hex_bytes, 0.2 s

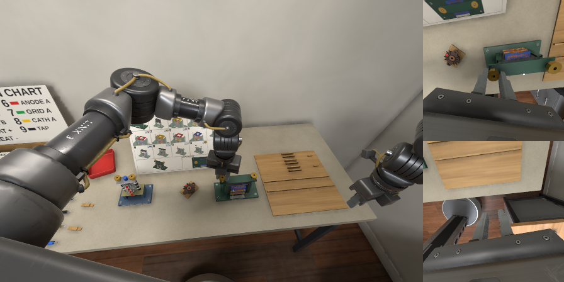R 442 546 240, 0 100 0, 98 0 22, 22. L 42 614 370, 0 100 -1, 97 0 -26, 24. Base. Camera 738, 0 74 67, 100 0 0

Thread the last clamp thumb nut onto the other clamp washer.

800800800800800800CCD8077FC7A0800800800E8F800800800
